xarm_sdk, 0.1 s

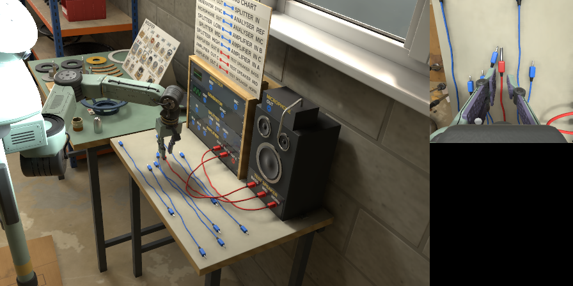R 677 141 55, 2 21 -98, 100 -7 0, 21. Base. Camera 69 -1115 954, 47 71 -52, 86 -51 7
arm.set_servo_cartesian([677.1, 141.1, 54.9, 179.8, -12.0, 86.1])
arm.set_gripper_position(148)
base.move(0.0, 0.0, 0.0)

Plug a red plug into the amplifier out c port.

arm.set_servo_cartesian([677.4, 140.0, 53.5, 179.8, -12.0, 86.0])
base.move(0.1, 0.0, 0.0)
